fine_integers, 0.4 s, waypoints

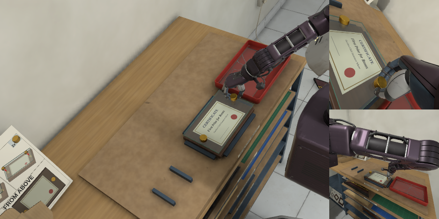R 436 -253 80, 0 1 -100, 90 45 1, 21, tips 13 22 104, 20 56 105, 6 55 106, -8 35 51, -18 34 46. Base. Camera 17 500 1089, 47 -43 -77, -79 -59 -15
43565,-25296,7974,16540,26694,110,2142,1274,2156,10448,2010,5617,10534,551,5498,10562,-801,3479,5053,-1798,3353,4592,0,0,0

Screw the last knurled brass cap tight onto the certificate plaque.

43533,-25345,7136,16525,26694,122,513,1379,3197,10236,1918,5153,10457,550,5096,10353,-797,3462,4975,-1796,3361,4497,-3,-6,-2
